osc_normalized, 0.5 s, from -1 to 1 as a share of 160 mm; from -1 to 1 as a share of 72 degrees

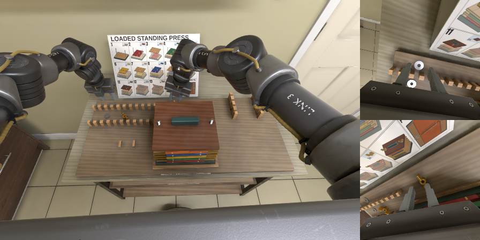R 653 -9 82, 6 20 -98, -30 -93 -21, 27. L 692 309 73, 16 -1 -99, -3 -100 0, 44. Base. Camera 120 -4 722, 55 -3 -84, -6 -100 0

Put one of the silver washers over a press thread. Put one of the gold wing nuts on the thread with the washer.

[-0.002, -0.009, -0.267, 0.007, 0.002, -0.014, 0.82, 0.000, 0.000, -0.227, 0.007, -0.001, 0.001, 0.66, 0.000, 0.000, 0.000]
